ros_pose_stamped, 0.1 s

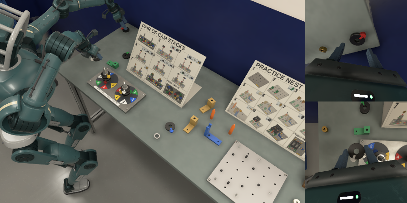R 371 196 134, 31 31 -90, 71 -70 0, 49. L 621 540 47, 42 -10 -90, 24 97 0, 67. Base. Camera 356 -829 1038, 19 56 -81, 95 -32 0
right_pose: {position: {x: 0.3705, y: 0.1960, z: 0.1345}, orientation: {x: -0.900, y: -0.375, z: -0.208, w: 0.085}}
right_gripper: {position: 0.0489}
left_pose: {position: {x: 0.6211, y: 0.5405, z: 0.0474}, orientation: {x: 0.118, y: 0.968, z: -0.026, w: 0.220}}
left_gripper: {position: 0.0668}
base: {forward: 0.0000, left: 0.0000, turn_left: 0.000}

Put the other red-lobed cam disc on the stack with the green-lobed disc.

right_pose: {position: {x: 0.3833, y: 0.1886, z: 0.1485}, orientation: {x: -0.953, y: -0.204, z: -0.220, w: 0.046}}
right_gripper: {position: 0.0388}
base: {forward: 0.0002, left: -0.0001, turn_left: 0.000}
